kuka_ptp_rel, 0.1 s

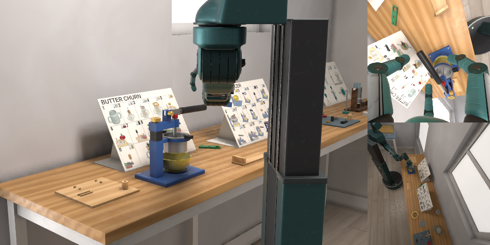R joints 95 63 80 2 -97 -167, 54 -603 309, 16 -14 -98, 23 97 -10, 90, tips 0 -54 153, 46 27 153, -46 27 152. Torso joints 688. Base. Camera 215 1206 567, -4 -98 -21, -100 4 0

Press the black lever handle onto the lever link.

END
